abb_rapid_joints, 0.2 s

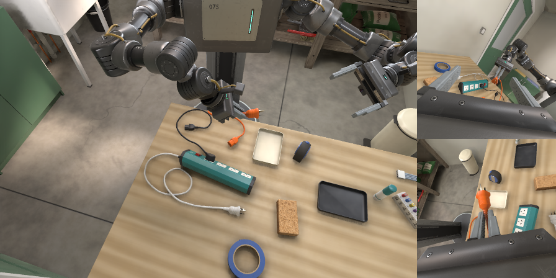R joints 97 17 -75 87 -71 26 -104, 524 31 1036, -16 63 -76, 99 11 -11, 8. L joints 44 61 -6 108 -55 29 -85, 537 306 1147, 42 -90 -7, -86 -42 30, 110. Torso joints 644. Base. Camera 1014 -47 1667, -53 -3 -85, -4 100 -1
T_ROB_R: MoveAbsJ [97.1,17.0,-75.0,87.0,-70.5,26.1,-103.7], vmax, fine, tool0;
T_ROB_R: g_MoveTo 8.2;
T_ROB_L: MoveAbsJ [44.4,60.5,-6.3,108.0,-54.9,29.1,-84.5], vmax, fine, tool0;
T_ROB_L: g_MoveTo 110.0;
Set_torso [644.3];
Set_base [0.0,0.0,0.0];

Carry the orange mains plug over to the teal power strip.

T_ROB_R: MoveAbsJ [95.7,18.1,-71.3,86.1,-70.7,28.3,-95.0], vmax, fine, tool0;
T_ROB_R: g_MoveTo 0.0;
Set_base [0.1,0.0,0.0];
